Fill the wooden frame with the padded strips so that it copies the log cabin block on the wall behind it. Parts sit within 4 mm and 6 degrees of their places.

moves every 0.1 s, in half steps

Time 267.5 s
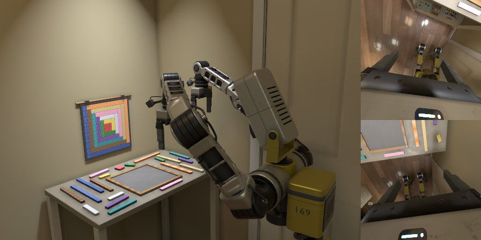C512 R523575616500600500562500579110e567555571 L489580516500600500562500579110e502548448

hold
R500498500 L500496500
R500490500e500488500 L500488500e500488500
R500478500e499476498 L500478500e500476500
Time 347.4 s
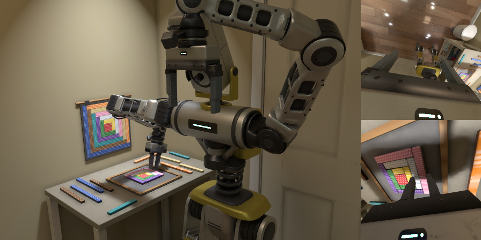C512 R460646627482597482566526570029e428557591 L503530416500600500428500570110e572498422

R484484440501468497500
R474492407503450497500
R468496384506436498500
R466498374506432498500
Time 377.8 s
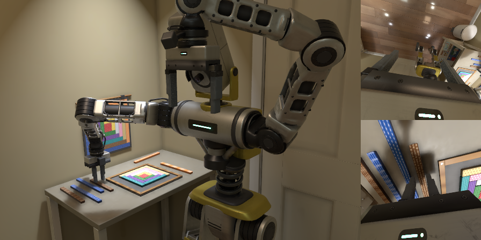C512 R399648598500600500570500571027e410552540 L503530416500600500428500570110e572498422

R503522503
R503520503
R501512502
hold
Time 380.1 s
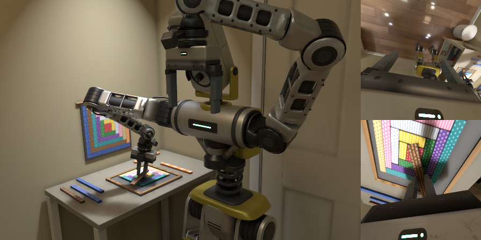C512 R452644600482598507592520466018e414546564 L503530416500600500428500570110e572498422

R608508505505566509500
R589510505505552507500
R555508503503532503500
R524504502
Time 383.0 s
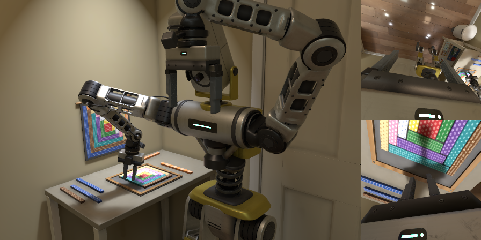C512 R432644589485599502598515485029e413537547 L503530416500600500428500570110e572498422

R380504463499444492500e502490431
R381502465501444491500e503500444
R381502465501444491500e501512451
R381506465503444490500e498526454
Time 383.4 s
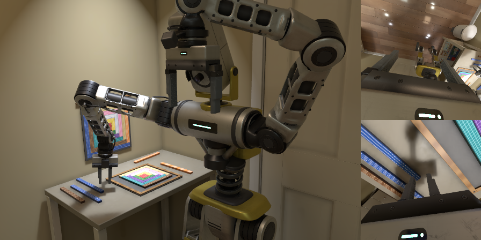C512 R406645581492600498596509527029e414537534 L503530416500600500428500570110e572498422

R381508465504444492500
R383510466504446492500
R397512470504452494500
R416512475503462497500
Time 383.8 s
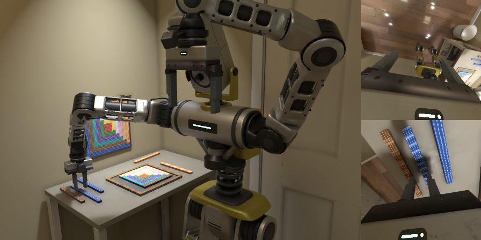C512 R381647574499600499578501563029e412547527 L503530416500600500428500570110e572498422

R448508485502476499500
R477504496
R493500498
hold
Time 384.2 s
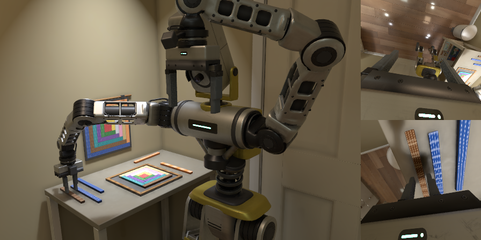C512 R374648572500600500571500570029e412552527 L503530416500600500428500570110e572498422

R498500501500500500500
hold
hold
R503512501
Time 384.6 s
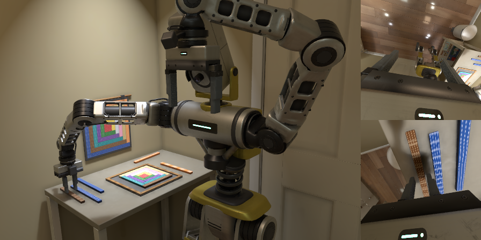C512 R374648572500600500571500571029e412552527 L503530416500600500428500570110e572498422

R503524501
R501522502
R499512503
R500504500
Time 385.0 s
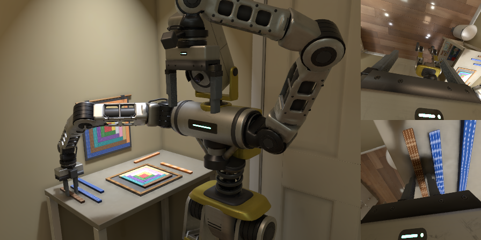C512 R374652573500600500571500571029e412555528 L503530416500600500428500570110e572498422

R500502500
hold
R500500500500500500470
hold
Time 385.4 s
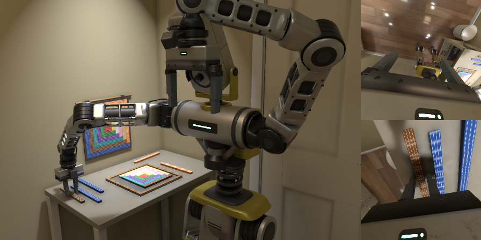C512 R374652573500600500571500570022e412555528 L503530416500600500428500570110e572498422

hold
hold
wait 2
R500478500e501478502
R505460502
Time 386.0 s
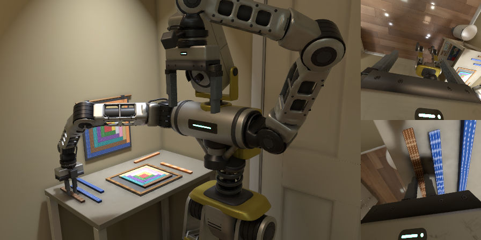C512 R374651573500600500571500571018e412553528 L503530416500600500428500570110e572498422

R528462511503500497500
R558478523506498493500
R590486535508498493500
R615490545511498490500e507468495
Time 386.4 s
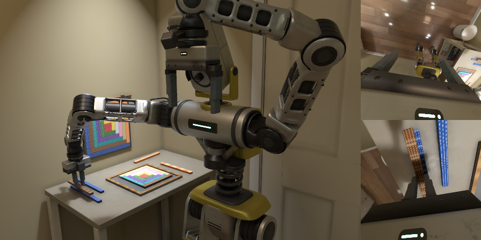C512 R383645576503600503570496571018e413546526 L503530416500600500428500570110e572498422

R627494549512498487500e505470507
R627496549512498487500e502480512
R627500549510500488500
R624502548510500488500
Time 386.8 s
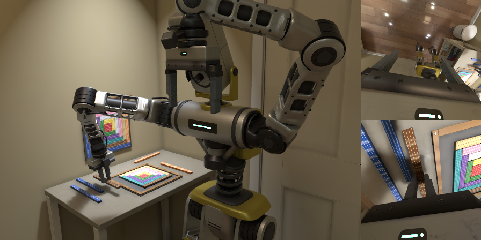C512 R410644587511599512569484571018e413541528 L503530416500600500428500570110e572498422

R610506543511498490500
R587510534510498492500
R554510520
R524506508501500497500
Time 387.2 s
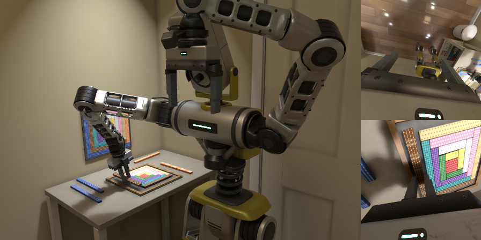C512 R432646595517597519567475570018e412541535 L503530416500600500428500570110e572498422

hold
R500500500
hold
hold
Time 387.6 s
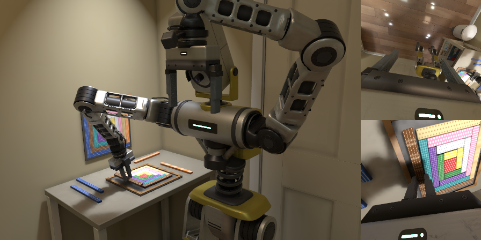C512 R433646596518597519567474570018e412541536 L503530416500600500428500570110e572498422

R501512502
R501524502
R503522503
R504512505
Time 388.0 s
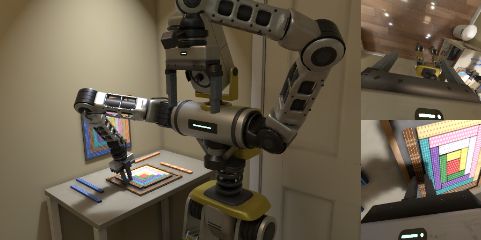C512 R434650596518597519567474570018e412544538 L503530416500600500428500570110e572498422

R504506505
R503502503500500500510
R501500502500500500506
R500500500
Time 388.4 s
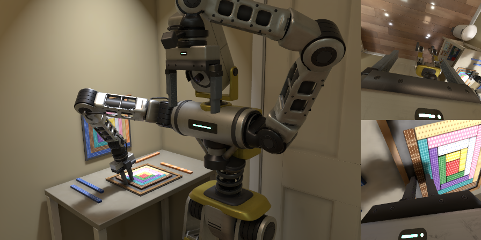C512 R434650597518597519567474570024e412544539 L503530416500600500428500570110e572498422

hold
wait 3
R500482500e502484495
R500464504500504500505
R503468526499516503500
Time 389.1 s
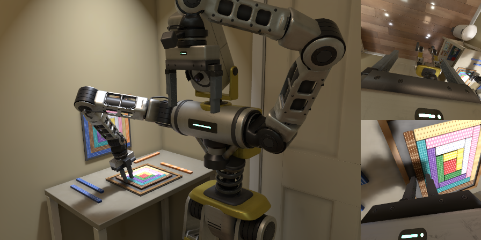C512 R434646597518597518567474569026e412542538 L503529416500600500428500570110e572497422

R505484554496530506500
R506494585493546509500
R508496608492558512500
R509498616492562514500
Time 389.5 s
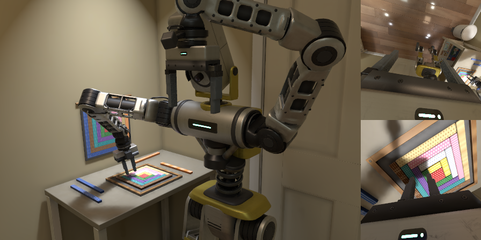C512 R435644614516598508587482545029e412546554 L503530416500600500428500570110e572498421

R509500618495562515500
R508502619497564516500
R508504619500564517500
R506504619502564516500
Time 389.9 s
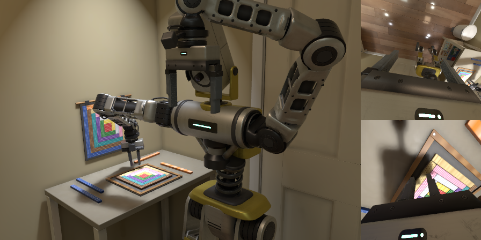C512 R437644640507600499600493500029e420554578 L503530416500600500428500570110e572498421

R505504622504564516500
R505506624506564515500
R506510619508562516500
R503514606509554514500
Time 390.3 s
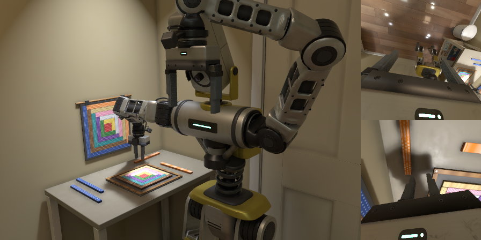C512 R439645666496600502589504454029e437561599 L503530416500600500428500570110e572498421

R500516587508542510500
R499510554505526507500
R498506524504512505500
hold
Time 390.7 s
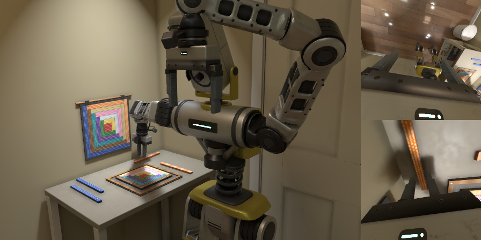C512 R440648679493600506576510436029e451567608 L504530416500600500428500570110e572498422

hold
hold
hold
R497514499
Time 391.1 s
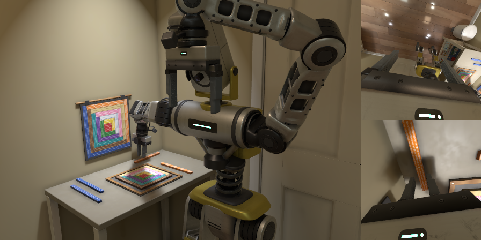C512 R439648679492599507576510436029e450567608 L503530416500600500428500570110e572498422

R495526498
R497522499
R500512500
R500506500
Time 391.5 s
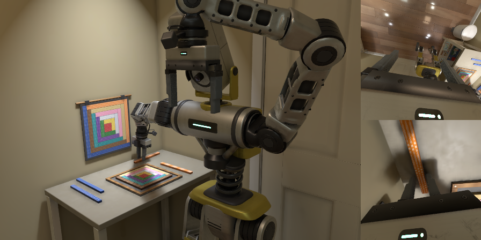C512 R439652678492599507576511436029e452570608 L503530416500600500428500570110e572498422

hold
hold
R500500500500500500470
hold
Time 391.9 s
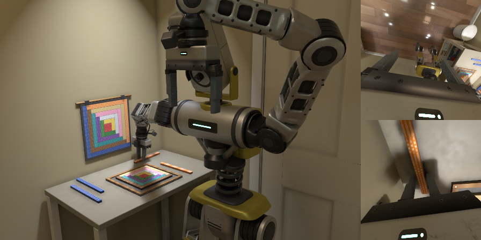C512 R439652678492599507576511436019e453570608 L503530416500600500428500570110e572498422

hold
hold
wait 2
R500478500
R499460496
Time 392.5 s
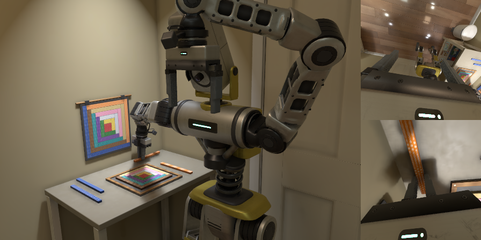C512 R439651678492599507576511436018e451569608 L503530416500600500428500570110e572498422

R490462474
R482478447500502500500
R472488419500504500500
R467492399
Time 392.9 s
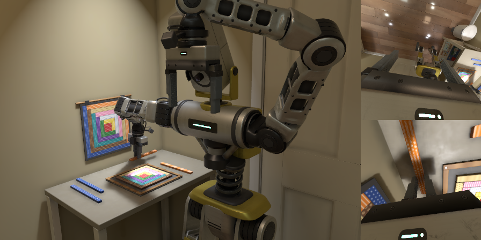C512 R434645665491599508575512435018e435561598 L503530416500600500428500570110e572498422

R465494389499504498500
R464498385497504499500
R464500385497504499500
R464504385497504499500
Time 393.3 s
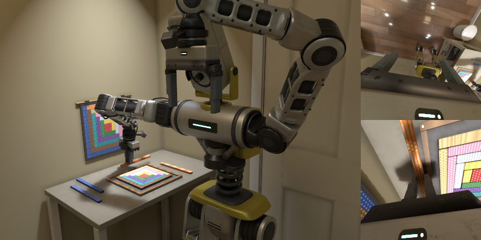C512 R426644641492599508573511433018e419554578 L503530416500600500428500570110e572498422

R467508399499504498500
R474512418500504500500
R483510449
R492506477
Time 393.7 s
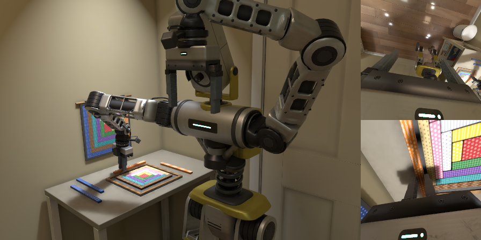C512 R421646625492599508572511432018e414549564 L503530416500600500428500570110e572498422

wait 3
R500500500
hold
hold
R500508500
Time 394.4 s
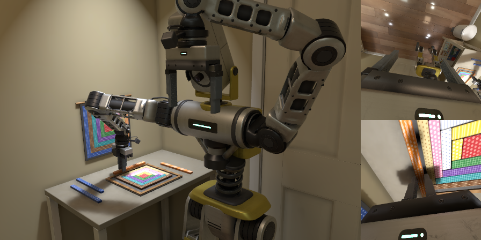C512 R421646625492599507572511431018e414549564 L503530416500600500428500570110e572498422

R501516497
R507514495
R507506491497500497500
R504502494490500489500
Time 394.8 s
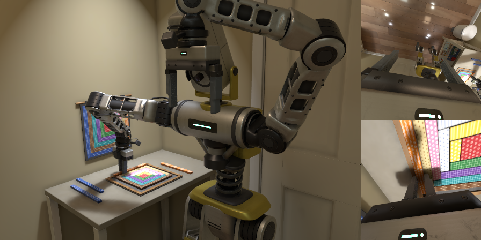C512 R422649624494600506572508431018e414550564 L504530416500600500428500570110e572498422

R499502498480500482500
R499504503482500481500
R501504502488500485500
R500502500493500494500
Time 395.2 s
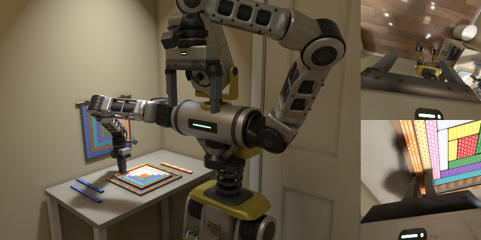C512 R422649624506600495572492431018e415554567 L503530416500600500428500570110e572498422

hold
R500500500500500500500
hold
hold
R500500500500500500510
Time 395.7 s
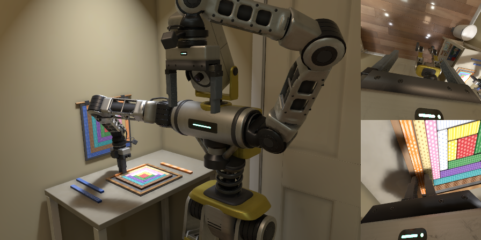C512 R422649624506600494572491431018e415554568 L503530416500600500428500570110e572498422

R500500500500500500506
hold
hold
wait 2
R500484500
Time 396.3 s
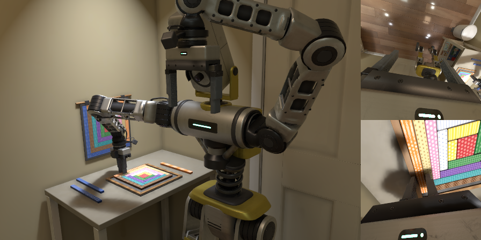C512 R422649624506600494572491431024e415554568 L503530416500600500428500570110e572498422

R504470500500502500505
R526472507500518500500
R553484517503538501500
R582492527503558503500
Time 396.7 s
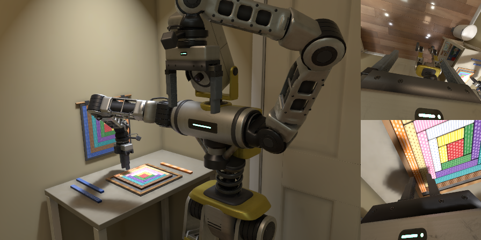C512 R426645625506600494565492425029e415553568 L503530416500600500428500570110e572498422

R604496532503570503500
R613500535503576501500
R613502535504578500500
R614504537504578500500
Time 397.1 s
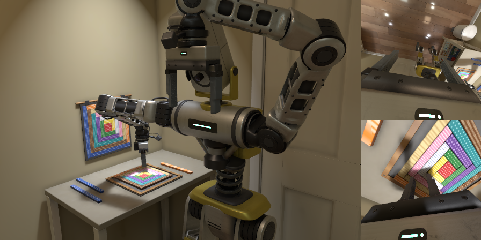C512 R448644632501600495518495402029e420555580 L503530416500600500428500570110e572498422

R614506537504578499500
R616508536504578499500
R611510536506576498500
R598512530503566497500
